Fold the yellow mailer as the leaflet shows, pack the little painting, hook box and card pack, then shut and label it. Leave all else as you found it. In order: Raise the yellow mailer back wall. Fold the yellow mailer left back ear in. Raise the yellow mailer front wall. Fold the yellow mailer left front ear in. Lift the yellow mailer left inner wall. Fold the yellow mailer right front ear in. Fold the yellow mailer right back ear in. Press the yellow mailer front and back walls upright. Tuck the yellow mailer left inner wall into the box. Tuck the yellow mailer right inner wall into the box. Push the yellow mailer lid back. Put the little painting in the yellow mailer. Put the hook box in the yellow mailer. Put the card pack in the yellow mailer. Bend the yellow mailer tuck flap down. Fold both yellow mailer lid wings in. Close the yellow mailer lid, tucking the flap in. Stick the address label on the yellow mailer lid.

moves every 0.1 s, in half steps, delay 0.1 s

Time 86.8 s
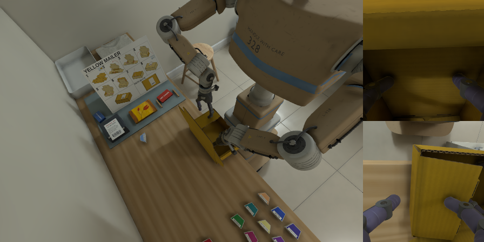C561 R506715376497597475556480419060t500460646i500537646e473625429 L522734344479592532416500446079t500547646i500452646e569633293

R482546496509502505500i500505500
R477542503512500509500
R485524504i500500499
Ri500497500
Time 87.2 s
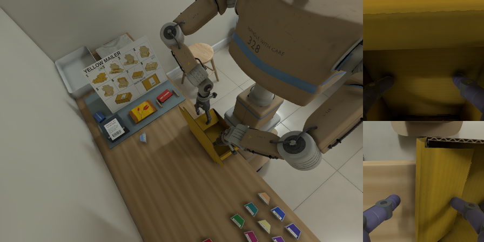C561 R503724375494598482555488417068t500460646i500545646e476629424 L522734344479592532416500446079t500548646i500452646e569633293

Ri500495501
Ri500494501
R500500500t500505500i500499501
R502506499502502503500
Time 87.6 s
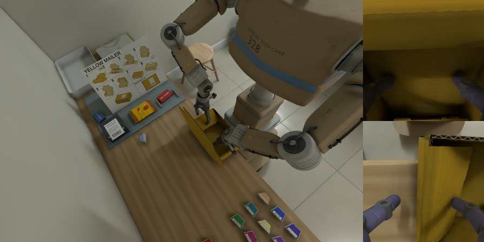C561 R502725375494598482555488417067t500460646i500544647e476630424 L522734344479592532416500446079t500548646i500452646e569633293

R503514498505502504500t500505500
R505518496505500504500t500505500
R504518495505500504500t500505500i500500499
R504518495505502504500t500505500i500500499
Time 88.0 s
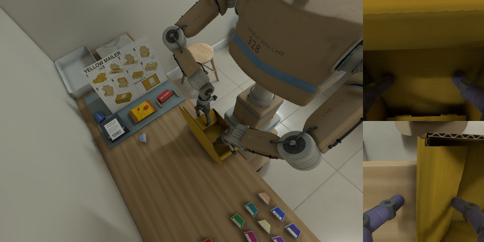C561 R503728374491598485554492416061t500468646i500545647e479632420 L522734344479592532416500446079t500548646i500452646e569633293

R505516496507502502500t500506500i500499500
Rt500506500i500499501
R502500499504500502500t500506500i500499501
R500498500502500503500t500506500
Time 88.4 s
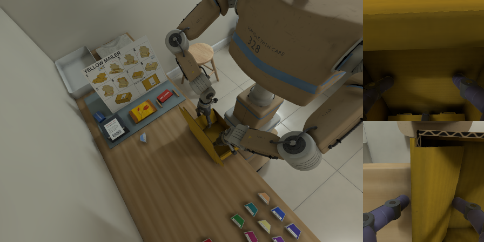C561 R503731373491599488554495416056t500474646i500546646e481633418 L522734344479592532416500446079t500547646i500452646e569633293

R501498502502500503500t500506500i500499500
R501500502502500503500t500506500
R500500500504500502500t500506500i500499500
R503498500504500502500t500501499
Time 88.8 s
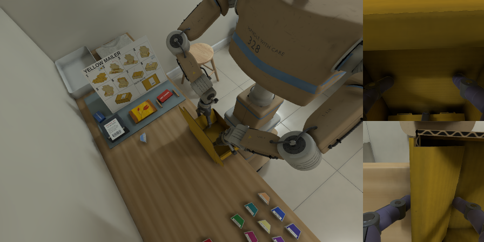C561 R503731373489599490554497416049t500480646i500546646e482633416 L522734344479592532416500446079t500548646i500452646e569633293

R503498500504500502500t500506498i500489500
R500500500t500507497i500486500
R500498503t500508497
R500498503498500501500t500509497i500488499
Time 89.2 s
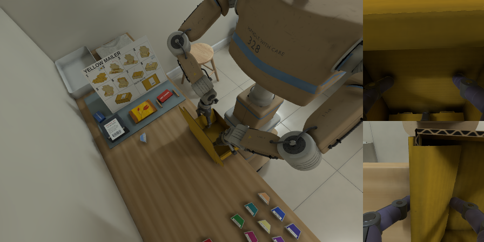C561 R503731373488599492554500416042t500483646i500541647e483633415 L522734344479592532416500446079t500548646i500452646e569633293

R500498503t500511497i500489499
R500496503t500512497i500488498
R501496502499500498500t500512496i500487498
R501496502t500514495i500486497
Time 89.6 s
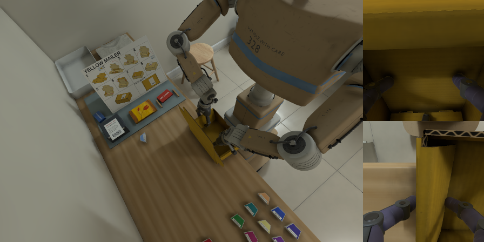C561 R502731374488599491554499416031t500487645i500535646e482633415 L522734344479592532416500446079t500548646i500452646e569633293

R501496502497500500500t500515495i500486497
R503496500495500496500t500516494i500486497
R503496500491500495500t500516494i500486497
R503496500489500493500t500516493i500484496
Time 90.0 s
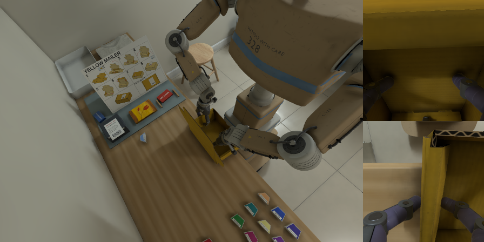C561 R502731375490599489554496416022t500491645i500530645e481633418 L522734344479592532416500446079t500547646i500452646e569633293

R503496500489500493500t500516493i500482496
R503496498489500493500t500516492i500480494
R503496498489500493500t500516492i500480494
R503494500489500493500t500517491i500478493
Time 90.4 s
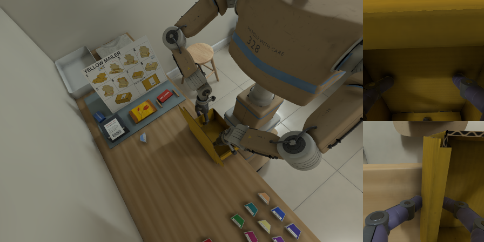C561 R501731375494598482553488416020t500493645i500529646e478634424 L522734344479592532416500446079t500548646i500452646e569633293

R503494500489500493500t500518491i500477493
R503496500489500493500i500476492
R503494500489500493500t500518490i500475491
R503494498492500496500t500519490i500473490
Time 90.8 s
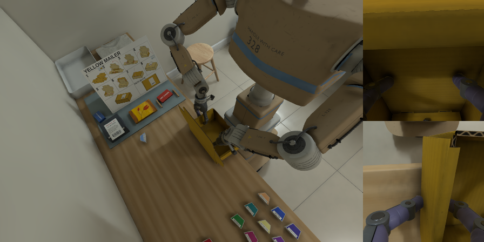C561 R501731376498597476552480417019t500494645i500529646e476634430 L522734344479592532416500446079t500547646i500452646e569633293

R503494498i500472489
Rt500520489i500471489
Ri500470488
Rt500521488i500469487
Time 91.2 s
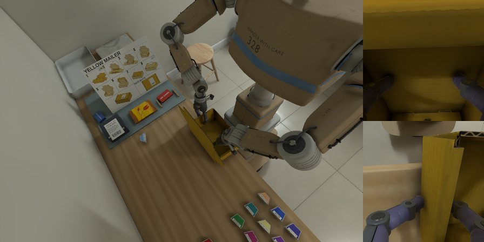C561 R501731376499597474552478418018t500494645i500529646e475634433 L522734344479592532416500446079t500547646i500452646e569633293

R503494498496500498500t500521487i500468486
R503494500495500496500t500522487i500469487
R503494500494500495500t500523486i500471487
R503492500492500496500t500527485i500470486
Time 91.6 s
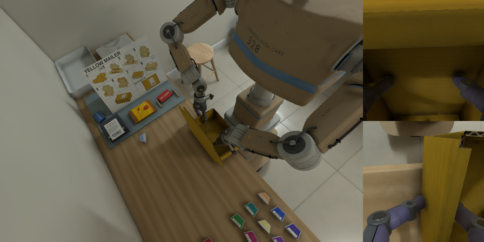C561 R501732376500596472552476418005t500497644i500519644e475635435 L522734344479593532416500446079t500547646i500452646e569633293

R503492500492500496500t500527484
R503492500491500495500i500473487
R504492499i500471486
Rt500525484i500470485
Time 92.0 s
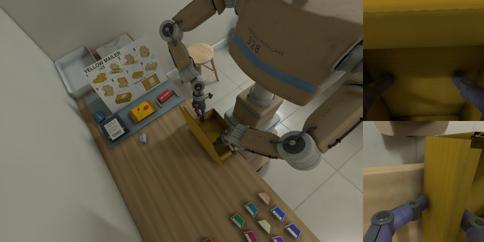C561 R501732377503594467551470419003t500499644i500520645e474635439 L522734344479593532416500446079t500547646i500452646e569633293

hold
hold
R505494496504498502500 L481490530505500504500
R505496496509498505500e503490465 L458472563515500509500
R503498500512500509500t500522485i500468483 L447476582525500516500t500501500i500500501
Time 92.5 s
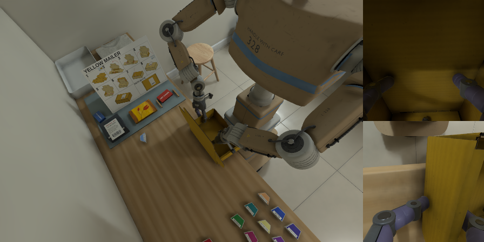C561 R501731376503595469552472419003t500501644i500521645e474635439 L519732348478591535416500446079t500548646i500453646e568634294

R504500502513500510500 L450492582533500523500i500499500
R504500502515500509500 L456510577542500528500
R503502500515500509500 L462514565543500530500
R503504500515500509500 L475514542529500521500
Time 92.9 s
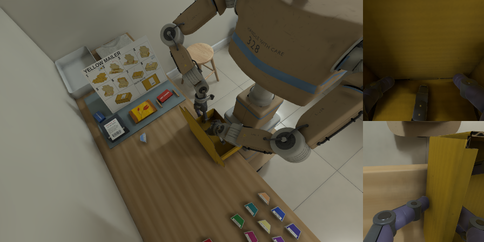C561 R501732377496598478553484417003t500501644i500521644e476634430 L508732366465575556416501446080t500548646i500452647e568642300

R503504500515500509500 L486512524
L493510513
L498508507
R501504502501500502500 L499506506
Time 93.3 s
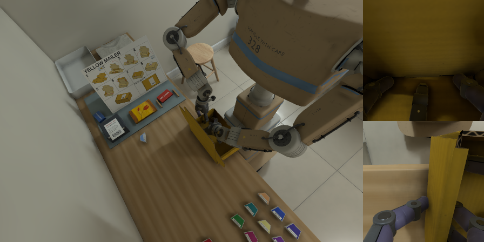C561 R501732377492599486554492416002t500501644i500520644e478634423 L504734370460567563416500446081t500548646i500451646e570649307

hold
L499506506500500500500i500502501
hold
L501506507
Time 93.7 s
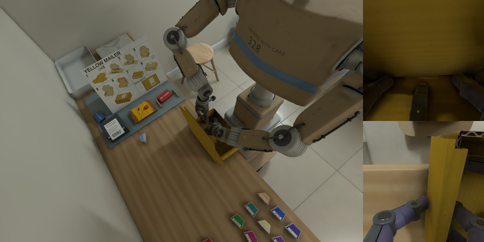C561 R501732377491599486554493416002t500501644i500520644e478634423 L504734370460566563416500446081t500548646i500450646e571650307

Rt500517489i500476490 Lt500502500
R503502500503500500500t500506497i500491498
R505502496t500499500i500501500 Li500503502
R505500494504500502500t500497500i500503500
R505498494t500496499i500505500 Li500504502
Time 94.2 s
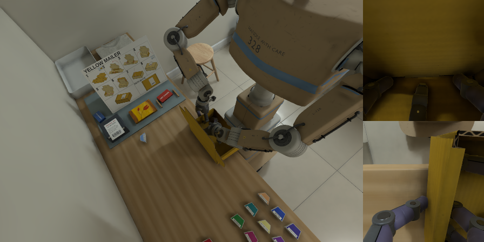C561 R501732376491599487554494416005t500499645i500520644e479634422 L504734370460566563416500446081t500548646i500451646e571650307

R505498494501500502500t500480500i500513502
R505496494501500502500t500475499i500509502
R506494495504500502500t500474499i500504502 Lt500502501
R505494496t500490500i500497501
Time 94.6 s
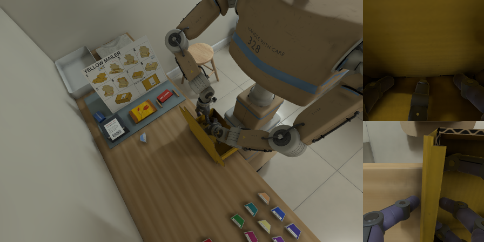C561 R502731375490599489554496416031t500482645i500530645e481634419 L504734370460566564415501447081t500549646i500452647e570650307

R503496498501500502500t500501502i500494501
Rt500505502 Lt500501500
hold
Li500502500
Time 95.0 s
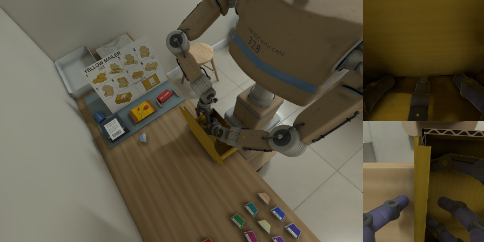C561 R502731374489599491554498416037t500473646i500526646e482633417 L504734371460566564415500447080t500549646i500452647e570650307

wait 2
R500498503
R498498504
Lt500500499
Lt500500499
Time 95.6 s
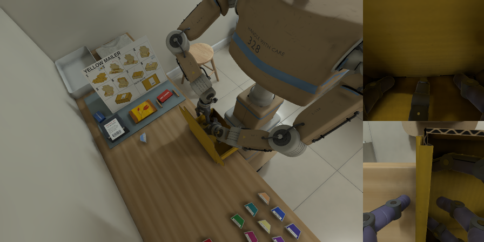C561 R502731374489599491554498416034t500474646i500525647e481633417 L504734371460566563416500446081t500549646i500452647e570650307

R501498502 Lt500499500
Lt500500501
R501478502496500498500t500505500i500495500
R501442504491500495500 Lt500500501
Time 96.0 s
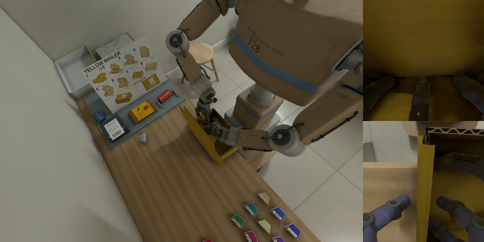C561 R502731374489599490554498416034t500474646i500525647e481633418 L504734371460566564415500447081t500549646i500452646e570650307

R498416507485500491500t500505500i500495500e460448539
R498408507484500489500t500505500i500495500 Lt500499500
R498426504487482493500t500505500i500495500
R500464503491448502500t500505500i500495500
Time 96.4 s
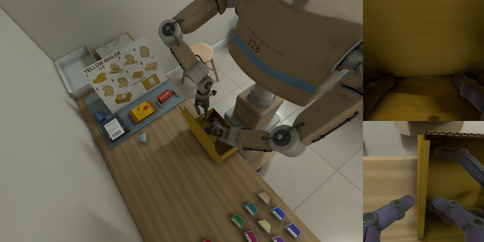C561 R502716375494598481554487417023t500480646i500520647e474624425 L504734371460566563416500446081t500549646i500452646e570650307

R501490502493426508500t500505500i500495500
R503498500493418511500t500505500i500495500
R500498500493416511500t500505500i500495500
R500500500493416511500t500505500i500495500e492486516
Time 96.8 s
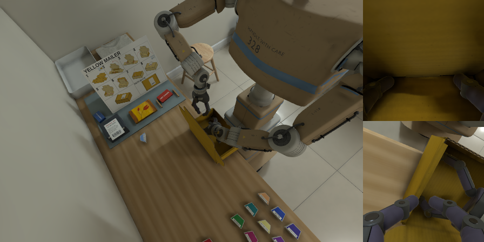C561 R502711375502596474590487458010t500487646i500513647e470620432 L504734371460566563416500446081t500549646i500452646e570650307

R500502500491416512500t500505500i500495500
R502504499491416512500t500505500i500495500
R502504499493416511500t500505500i500495500
R500506500493418511500t500503499i500496499
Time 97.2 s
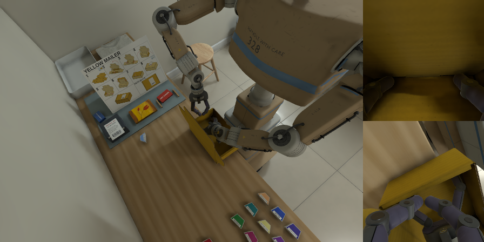C561 R502712374510596472599493512000t500492646i500509647e470618434 L504734371460566563416500446081t500549646i500452646e570650307

R500508500495434509500t500512494i500483491e502488486
R500510500496468505500t500515492i500478488
R501510502t500508497i500488495
R502512503t500503499i500495498
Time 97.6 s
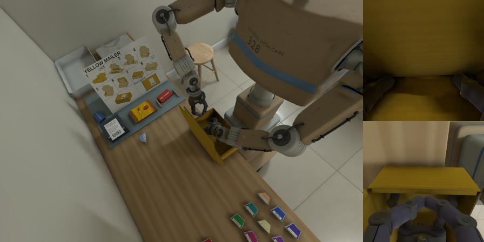C561 R502714374516595475584500554000t500495645i500506646e470617432 L504734371460566563416500446081t500549646i500452646e570650307

R501510502t500502499i500496498
R500508503500500500500t500506497i500489495
Rt500516491i500474485
Rt500526484i500462474
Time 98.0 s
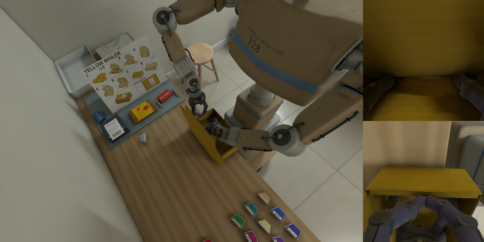C561 R502715374516595474584500554000t500495645i500507646e470618433 L504734371460566563416500446081t500549646i500452646e570650307

Rt500526483i500461472
R501508504i500462473
R501512504t500525484 Li500503501
R501516504
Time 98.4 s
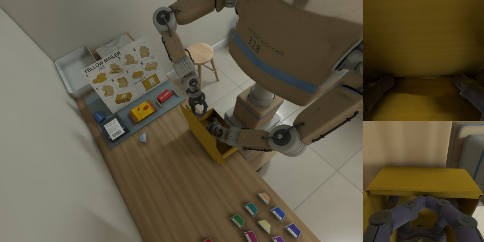C561 R502716374517595474584500554000t500497644i500506645e470618433 L504734371460566563416500446081t500549646i500452646e570650307

R502518506
R501520507
R499518508
R497518510 Lt500498500
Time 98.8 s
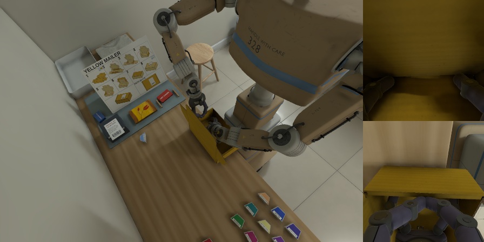C561 R502717373517595474584500554000t500497644i500506645e470619432 L504734371460566564416500447080t500549646i500452647e570650307

hold
hold
hold
hold
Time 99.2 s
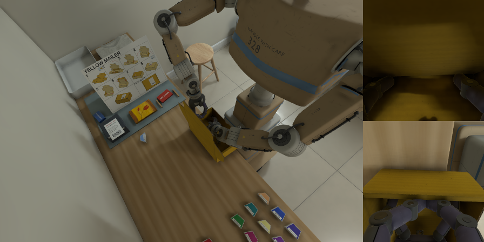C561 R502719374517595474584500554000t500497644i500507646e470620432 L504734371460566564415500447080t500549646i500452647e570650307

R502500503
R504498499
R506498498
R505496496
R505492496
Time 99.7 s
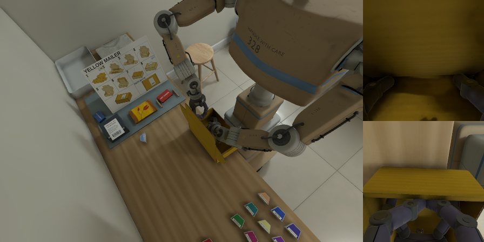C561 R502719373517595474584500554000t500497644i500506646e471620431 L504734371460566564415500447080t500548646i500452647e570650307

R505486496
R502470503t500522486i500464476
R497456510t500525484i500462473
R497468510 Li500503500
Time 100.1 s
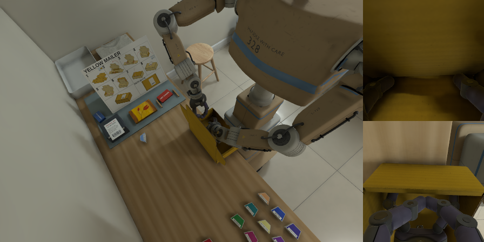C561 R503714373516595474584500554000t500497644i500507646e470617432 L504734371460566564415500447080t500548646i500452647e570650307

Lt500499501
hold
hold
Rt500519488i500468480
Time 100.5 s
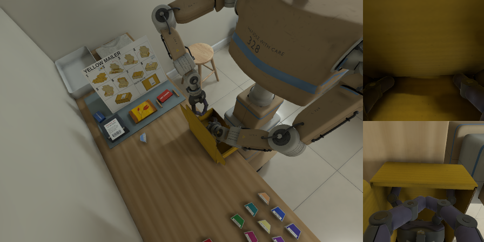C561 R502712374516595475584500554000t500497644i500507646e470616433 L504734371460566563416500446080t500548646i500452647e570650307

R501494502t500513492i500477487 L505504496496500498500t500499500
R500480503t500506496i500486493 L514490482489500493500
R498464507t500499500i500496499 L524476466480500488500e491454459
R494460512t500499499i500498499 L528468458475500484500i500501500e480442462
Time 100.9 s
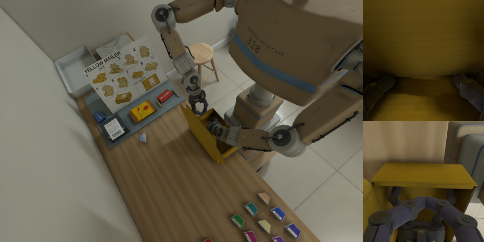C561 R502710374516595474584500554000t500496645i500507646e469615433 L505734369461569561416500446078t500548647i500453647e570648305

R489462516t500500499 L527474453469500483500t500501500i500498500e476442476
R484470522 L526484455465498487500e477450487
R477474526 L524490456462498494500
R475476527 L525498458463498501500
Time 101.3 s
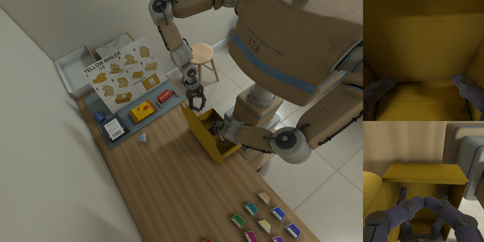C561 R499703377516595474584500554000t500493645i500507646e468609438 L510729360468584544416497445079t500548647i500453647e566637299

R477476523 L520504461464498505500
R488484514 L506504472478500504500
Rt500498501i500500501 L488500479491500502500
L468498475497498500500
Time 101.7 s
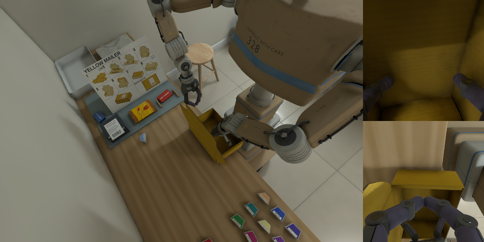C561 R494699382516595474584500554000t500493645i500507646e467606445 L513730351466591523417483447080t500549647i500452647e564633298

Rt500499501 L452496464500496500500
Rt500501500 L442496459500496500500
Rt500502500i500499500 L445498459500496500500
Rt500502498i500494497 L463496473
